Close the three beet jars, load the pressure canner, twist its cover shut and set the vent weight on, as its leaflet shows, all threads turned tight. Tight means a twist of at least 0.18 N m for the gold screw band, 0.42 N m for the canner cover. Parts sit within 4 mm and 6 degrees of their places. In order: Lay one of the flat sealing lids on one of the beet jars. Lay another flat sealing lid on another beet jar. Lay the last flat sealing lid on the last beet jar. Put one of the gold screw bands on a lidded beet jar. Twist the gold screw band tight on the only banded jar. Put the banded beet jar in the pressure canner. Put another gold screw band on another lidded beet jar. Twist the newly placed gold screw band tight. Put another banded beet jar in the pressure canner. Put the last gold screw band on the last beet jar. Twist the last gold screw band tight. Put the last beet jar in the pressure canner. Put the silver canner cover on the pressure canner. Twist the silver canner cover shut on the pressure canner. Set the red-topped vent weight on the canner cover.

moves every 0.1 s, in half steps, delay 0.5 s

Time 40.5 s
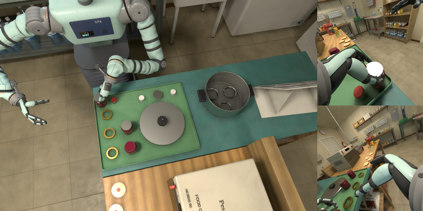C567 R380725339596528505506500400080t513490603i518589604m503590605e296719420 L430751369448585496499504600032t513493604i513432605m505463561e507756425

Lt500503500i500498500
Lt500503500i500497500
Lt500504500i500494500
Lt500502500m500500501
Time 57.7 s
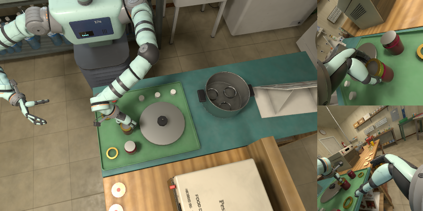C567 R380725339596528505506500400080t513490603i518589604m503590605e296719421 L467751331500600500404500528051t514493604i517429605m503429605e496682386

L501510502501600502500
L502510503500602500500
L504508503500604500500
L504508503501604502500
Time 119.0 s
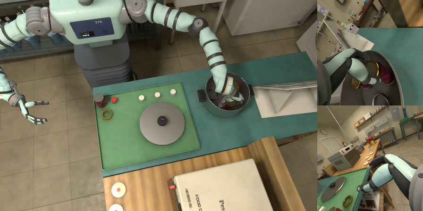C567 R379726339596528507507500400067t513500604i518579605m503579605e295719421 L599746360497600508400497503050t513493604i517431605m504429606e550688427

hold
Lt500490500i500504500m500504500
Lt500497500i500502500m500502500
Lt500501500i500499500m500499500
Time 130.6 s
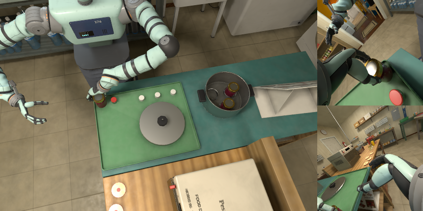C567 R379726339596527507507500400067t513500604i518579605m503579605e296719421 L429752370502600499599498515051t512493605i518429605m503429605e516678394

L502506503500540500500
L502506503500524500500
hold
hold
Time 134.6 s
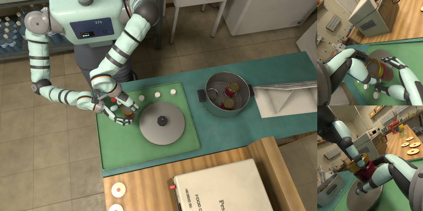C567 R471732342594521527528500404078t512494604i518585605m503585605e358744381 L472721341499600500407499537052t513493605i518430606m504429606e493643402

hold
Rm500496500
Rt500504500i500496500m500495500
Rt500504500i500496500m500495500
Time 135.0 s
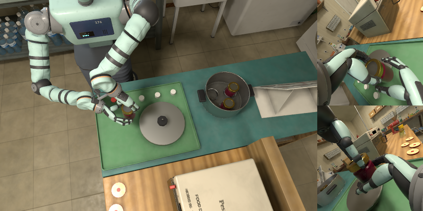C567 R471732342594521527528500404078t512494604i518585605m503585605e358744381 L472721341499600500407499537052t513493605i518430606m504429606e493643402

Rt500504500i500496500m500495500
Rt500504500i500496500m500495500
Rt500504500i500496500m500495500
Rt500504500i500496500m500495500
Rt500504500i500496500m500498500
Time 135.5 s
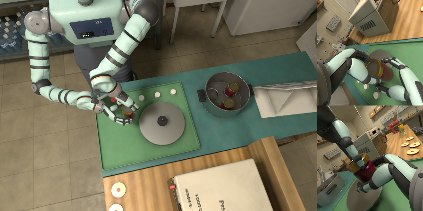C567 R471732342594521527528500404067t513499605i518579606m503580605e358744381 L472721341499600500407500537052t513493605i518430606m504429606e493643402

Rt500504500i500501500m500501500
Rt500511500i500493500m500496499
Rt501524497i500484499m500491498
Rt503533493i500476497m500486498
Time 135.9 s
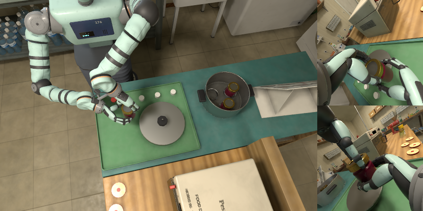C567 R471732342594521527528500404057t513504605i517574606m503574606e358744381 L472721341499600500407499537052t513494605i518430606m504429606e493643402

Rm500487498 L499496503499508498500
Rt503534492i499476496m500485498 L499496503499520498500
L499496503500536500500
L502496503500552500500
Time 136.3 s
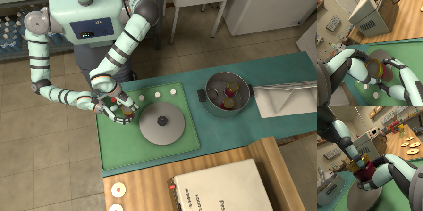C567 R471732342594521527528500404054t512507605i517573606m503574606e359744381 L472721341499600500407499537052t512493605i518430606m504429606e493643402

L502496503500566500500
L502496503500580500500
L500496504498592501500
L499496503499602503500
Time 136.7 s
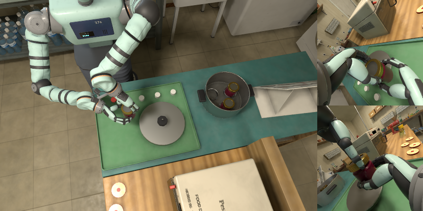C567 R471733342594521527528500404051t513509605i518572606m503572605e359744381 L472721341500600500410500544051t513494605i518430606m504429606e495642402

L500498504499608503500
L500498504498610501500
L500496504498610501500
L499496503499606503500
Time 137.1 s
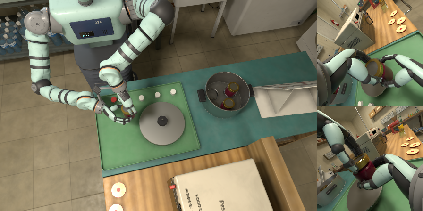C567 R471732342594521527528500404051t513508605i517572606m503572606e359744381 L472721341500600501442500581051t513494605i518430606m504429606e510645406

L498496501499604503500
L498496501499606503500
L499498503501610502500
L499498503501612502500
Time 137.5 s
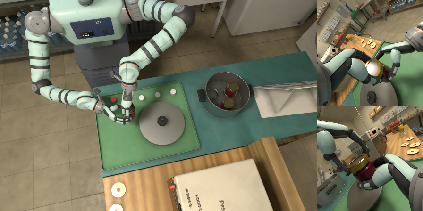C567 R471733342594522527528500404051t512508605i517571606m503572606e358744381 L472721342501600501518499598051t513494605i518430606m504429606e530658412

L497496502501602502500e446558441
R495496503499500498500 L495496503501584502500e441558444
L497496504501562502500e448548456
L497498504500542500500
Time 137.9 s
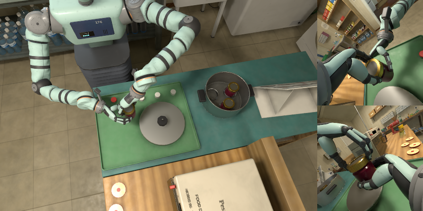C567 R471733342594522527528500404051t513508605i517571606m503571606e359744381 L472721342501600500584500555051t513493605i518430606m504429606e536672411

Rt500534491m501487497 L497496504500526500500e470516480
L499494503500512500500
R499496503 L499496503
hold
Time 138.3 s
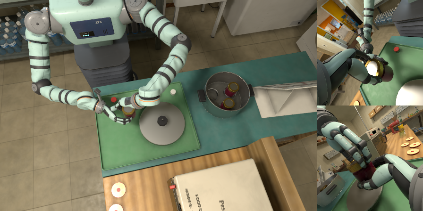C567 R471732342594521527528500404050t514508605i517571605m503571606e359744381 L472721342499600500598501483051t513493605i518429606m504429606e527685400

hold
L497498504t500489499i500508499m500504499
Lt500499500i500501500m500501500
L499496503t500501500i500499500m500499500
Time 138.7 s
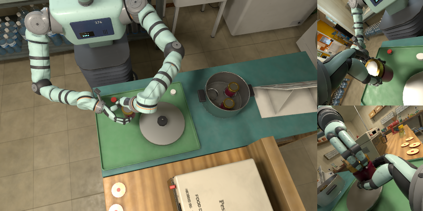C567 R471733342594521527528500404050t513508605i517571605m503571605e359745381 L472721342498600500592502462051t513493605i518429606m504429606e522689396

Lt500501500i500498500m500498500
Lt500502500i500498500m500498500
Lt500502500i500498500m500497500
Lt499505500i500494500m500494500
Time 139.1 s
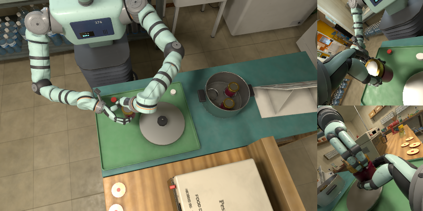C567 R471733342594521527528500404051t512508605i517571605m503572605e359744381 L472721342498600500592501462052t514494605i518429605m504429606e522689396

Li499494500
Li499497500
Rt505534491
L499498503502494499500i500501500
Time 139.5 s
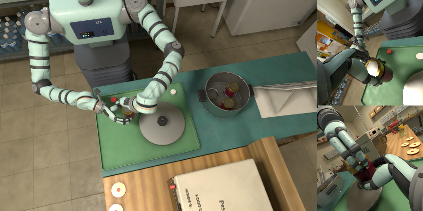C567 R471733342594521527528500404051t511508604i517571606m503572605e359744381 L472721342498600500592501462057t514496605i518426605m504426606e522689396

L499498503502482499500
L499496503500468500500
Rt506534492 L497496504500454500500
L499496503502440499500
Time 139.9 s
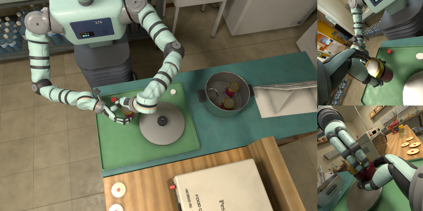C567 R471733342594521527528500404051t510508604i517571606m503572605e359744381 L472721342498600500592501462066t513500605i517421606m503421606e522689396

L499496503502426499500
L499498503503414501500
L499496503501404502500
L498496501500400500500
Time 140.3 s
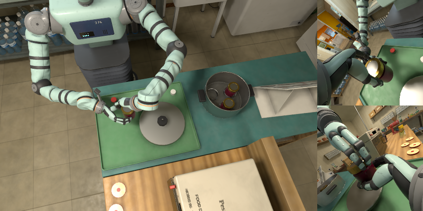C567 R471733342594521527528500404051t510508604i517571606m503572605e359744381 L472721342499600501598501479066t513500605i518421606m504421606e525690398

L497496502502398499500
L497496502502398499500
L498496501502398499500
L498496501502396499500
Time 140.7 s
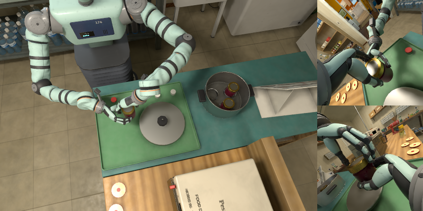C567 R471733342594521527528500404051t512508604i517571606m503571605e359744381 L472721342499600502592500538067t513500605i518421606m504421606e534688406

L498494501501396497500
L498494501501398497500
L498496501503396496500
L499494503502404495500
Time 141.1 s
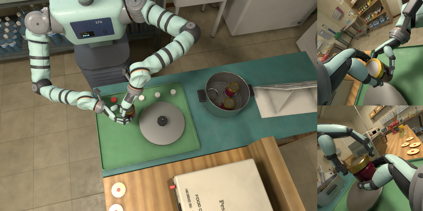C567 R471733342594521527528500404051t512508604i517571606m503571605e359744381 L472721342498600503539498592067t513500605i518421606m504421606e538678411

L499494503502422495500
L501494502503442496500
L501494502503460496500
L499496503501476497500
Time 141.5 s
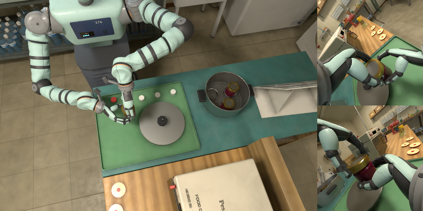C567 R471733342594521527528500404051t512508604i517571606m503571605e359744381 L472721341495600503462496593067t513500605i518421606m504421606e528666406

hold
L500496504
L500496504500500500500
hold
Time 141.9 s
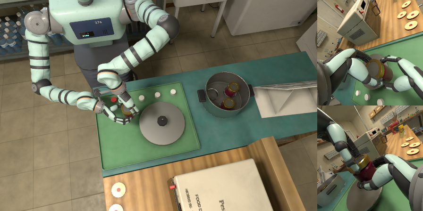C567 R471733342594521527528500404051t512508604i517571606m503571605e359744381 L472721341496600502420496560067t513500605i518421606m504421606e513657400

Lt500495500i500504500m500504500
hold
Li500504500m500504500
Lt500495500i500504500m500505500
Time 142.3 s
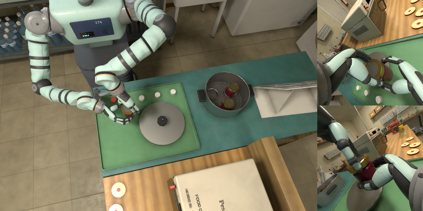C567 R471733342594521527528500404051t512508604i517571606m503571605e359744381 L472721341497600502416496554067t513500605i518421606m504421606e510655399

Lt500501500i500504500
Lt500501500i500504500m500505499
Li500504500m500505499
Li500499500m500505500
Lt500499500i500499500m499500500
Lt500490500i500505500m500502500
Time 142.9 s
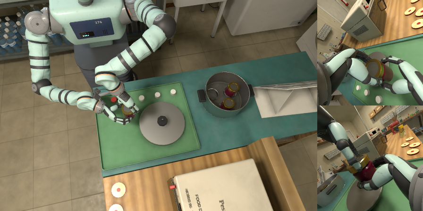C567 R471733342594521527528500404051t512508604i517571606m503571605e359744381 L472721341497600502416496554058t513496605i518426606m504425606e510655399

Lt501480499i500512499m500505499
Lt501473497i500517498m501509498
L499496503500506500500t501475497
L499496503500518500500t501474496i499517497m500511498
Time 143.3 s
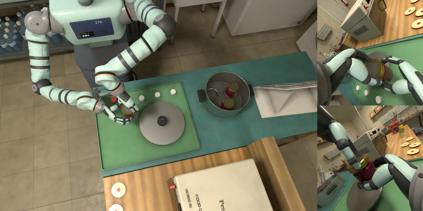C567 R471733342594521527528500404051t512508604i517571605m503571605e359744381 L472721341497600502416496554055t513498604i518429606m504430605e510655399

L499496503498534501500
L499498503498550501500
L501498502498564501500
L499498503497578502500
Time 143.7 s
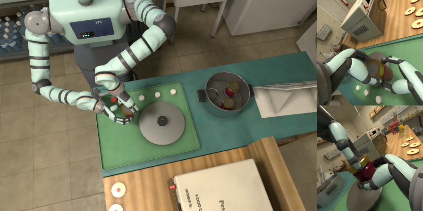C567 R471733342594521527528500404051t512508604i517571605m503571605e359744381 L472721341497600502416496554051t513494605i518430606m503430605e510655399

L499498503497590504500
L499498503497600504500
L499498503496606505500
L497498504496608505500
